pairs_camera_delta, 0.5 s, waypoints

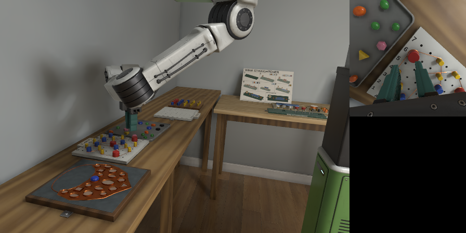R -184 44 1135, -4 96 27, 57 24 -79, 29. Base. Camera 431, 5 -96 -27

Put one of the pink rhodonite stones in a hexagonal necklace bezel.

position x=+8 y=+11 z=+79 rotation rx=+0.6 ry=-12.5 rz=-3.4 | base forward=+0 left=+0 turn_left=+0.0
